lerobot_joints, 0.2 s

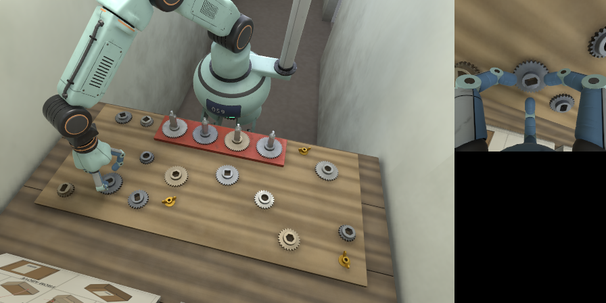R joints 25 35 85 6 50 -118, 493 -242 49, 0 0 -100, 0 100 0, 46, tips 0 -31 132, 27 15 132, -27 15 132. Torso joints 209. Base. Camera 805 176 730, -58 -11 -81, -24 97 3
{"j1.pos": 25.2, "j2.pos": 35.5, "j3.pos": 85.0, "j4.pos": 5.5, "j5.pos": 50.1, "j6.pos": -118.2, "grip.pos": 32, "thumb_x.pos": 0.0, "thumb_y.pos": -31.0, "thumb_z.pos": 132.3, "index_x.pos": 27.1, "index_y.pos": 15.5, "index_z.pos": 132.3, "middle_x.pos": -27.0, "middle_y.pos": 15.2, "middle_z.pos": 132.2, "t1.pos": 209.0, "forward.pos": 0.0, "left.pos": 0.0, "turn_left.pos": 0.0}

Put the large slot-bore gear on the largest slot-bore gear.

{"j1.pos": 24.6, "j2.pos": 36.9, "j3.pos": 84.4, "j4.pos": 5.5, "j5.pos": 49.2, "j6.pos": -117.6, "grip.pos": 31, "thumb_x.pos": 0.0, "thumb_y.pos": -28.9, "thumb_z.pos": 132.2, "index_x.pos": 25.1, "index_y.pos": 14.5, "index_z.pos": 132.3, "middle_x.pos": -25.0, "middle_y.pos": 14.3, "middle_z.pos": 132.2, "t1.pos": 209.0, "forward.pos": -0.1, "left.pos": -0.2, "turn_left.pos": 0.0}
